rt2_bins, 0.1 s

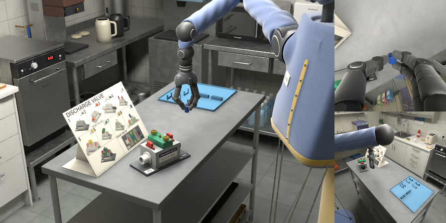R 445 -543 157, 0 0 -100, -97 -24 0, 6, tips 0 -14 175, 15 13 177, -15 15 177. Base. Camera 776 1456 1025, -11 -91 -40, -99 13 -2

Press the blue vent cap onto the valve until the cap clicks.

0 132 133 129 128 128 129 255 128 128 128 128 128 128 128 128 128 128 128 128
